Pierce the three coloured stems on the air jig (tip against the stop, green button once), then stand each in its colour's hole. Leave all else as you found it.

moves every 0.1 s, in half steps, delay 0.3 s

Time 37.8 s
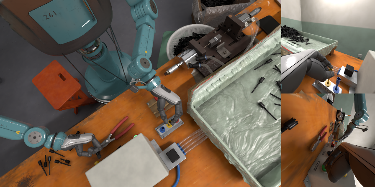C568 R431665252546559434584496554000t521544580i517548625m506544574e332601293 L500657282495563423401506511006t516464624i522442625m504444625e481636394

L500516500
L500522500
L500520500
L500516500
L500512500t500490497i499506498m500504498
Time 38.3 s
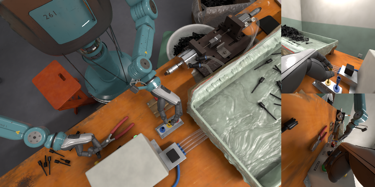C568 R431665252546559434584496554000t521544580i517548625m506544574e332601293 L500659282495563423401506511005t516464624i522442625m504444625e481637394

Lt500496499i500502499m500501499
Lt500501500i500499500m500499500
Lt500501500i500499500m500498500
Lt500502500i500498500m500498500
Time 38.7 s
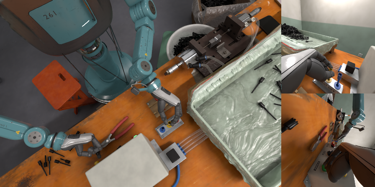C568 R431665252546559434584496554000t521544580i517548625m506544574e332601293 L500662282495563423401506511006t516464624i522442625m504444625e480637395

Lt500502500i500498500m500497500
Lt500505500i500495500m500494500
Lt499505500
hold
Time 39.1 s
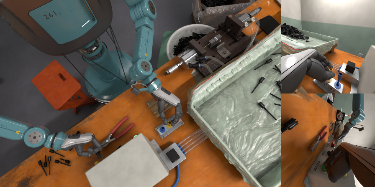C568 R431665252546559434584496554000t521544580i517548625m506544574e332601293 L500662282495563423401506511010t516466624i522440625m504441625e480637395

Li499499500
hold
hold
L499478502
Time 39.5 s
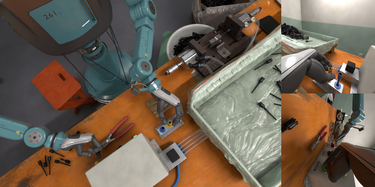C568 R431665252546559434584496554000t521544580i517548625m506544574e332601293 L500662282495563423401506511020t515471624i521435625m504436625e480637395

L497456505502504497500
L493454515517520485500
L491468522536536473500e560470510
L489478524556548476500e576448492
L488482523571556486500t500498500i500502500m501502500
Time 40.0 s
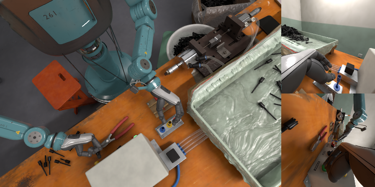C568 R431665252546559434584496554000t521544580i517548625m506544574e332601293 L500657283495565424401508514020t515471624i521435625m504436625e483636396

L489486521577568499500t500496499m501500500
L491488522570580509500t500498500m500501500
L492490528549590517500t500496499i500502499
L491494530525598523500t501492498i500505498m500502499
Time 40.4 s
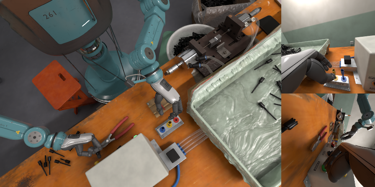C568 R431665252546559434584496554000t521544580i517548625m506544574e332601293 L497653289484591462415507552019t515470624i521436625m504437625e498623391

L490502534495600523500t500499500i500501500m500499500
L490508539468598520500t500497499i500502500m500501500
L488518545446592511500t500493498i500505499m500503499
L487522546432582499500t499504501i500498501m500501501
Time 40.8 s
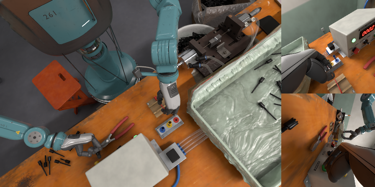C568 R431665252546559434584496554000t521544580i517548625m506544574e332601293 L494652297465593508467480592010t516464623i521440624m504438624e505614389

L482528548426570479500
L479532548424560459500
L473534547430550439500t500503501
L472534544440542424500
